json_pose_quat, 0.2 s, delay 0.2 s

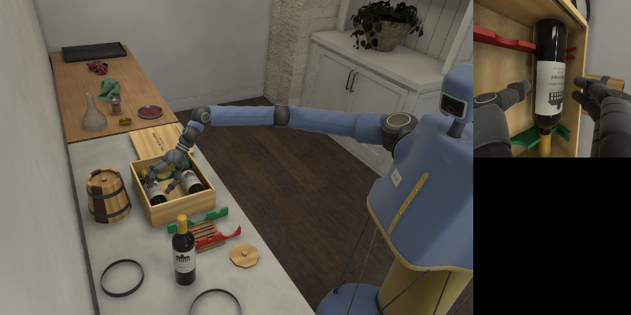R 1048 -327 95, 54 48 -70, 67 26 69, 79, tips 0 -52 177, 15 50 178, -15 50 178. Base. Camera 887 858 1101, -12 -80 -59, -99 11 5
{"arm": {"position": [1.048, -0.327, 0.095], "rotation": [0.113, 0.482, 0.785, 0.373], "gripper": 0.079, "thumb": [0.000, -0.052, 0.177], "index": [0.015, 0.050, 0.178], "middle": [-0.015, 0.050, 0.178]}, "base": [0.000, 0.000, 0.000]}

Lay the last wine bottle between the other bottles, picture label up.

{"arm": {"position": [1.037, -0.336, 0.154], "rotation": [0.111, 0.481, 0.786, 0.373]}}
